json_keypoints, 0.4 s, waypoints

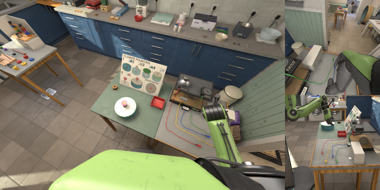R 381 -365 261, 47 4 -88, -40 -88 -25, 28, tips 17 17 107, 16 77 107, 6 44 74, -10 41 66. Base. Camera 119 7 858, 54 5 -84, 10 -100 0
{"arm": {"points": [324.1, -369.2, 366.5, 390.6, -343.8, 266.9, 371.5, -386.2, 255.0], "thumb": [16.6, 17.1, 107.0], "index": [16.2, 76.6, 107.3], "middle": [6.2, 43.7, 74.2], "ring": [-10.2, 40.6, 66.3]}, "base": [0.0, 0.0, 0.000]}

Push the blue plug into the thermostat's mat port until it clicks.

{"arm": {"points": [324.3, -368.9, 366.4, 390.7, -343.8, 266.8, 371.6, -386.2, 254.9], "thumb": [16.6, 17.0, 106.9], "index": [16.2, 76.7, 107.3], "middle": [6.2, 43.7, 73.6], "ring": [-10.2, 40.6, 66.4]}, "base": [7.4, -0.2, -0.052]}
